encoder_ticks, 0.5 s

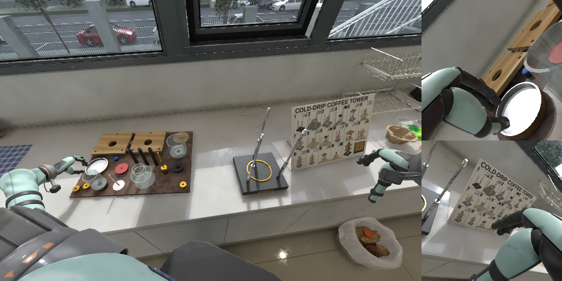R joints 41 57 -16 138 104 -136 110, 398 -225 1118, 0 0 -100, 100 0 0, 81, tips 13 -10 103, 18 89 104, 3 90 105. L joints -7 36 62 61 97 -75 -50, 243 718 853, 32 6 -95, -93 -16 -33, 17, tips 13 -24 105, 18 -54 105, 4 -54 105. Torso joints 326. Base. Head 22 45. Camera 92 32 1455, 62 27 -74, 38 -93 -2
2515,2697,1860,3614,3236,498,3299,81,13,-10,103,18,89,104,3,90,105,1974,2455,2752,2743,3150,1196,1481,17,13,-24,105,18,-54,105,4,-54,105,326,0,0,2048,2299,2557

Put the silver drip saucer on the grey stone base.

2515,2697,1860,3614,3236,498,3299,81,13,-10,103,18,89,104,3,90,105,1982,2435,2755,2716,3148,1213,1431,17,13,-24,105,18,-54,106,4,-54,105,326,0,0,2048,2299,2557
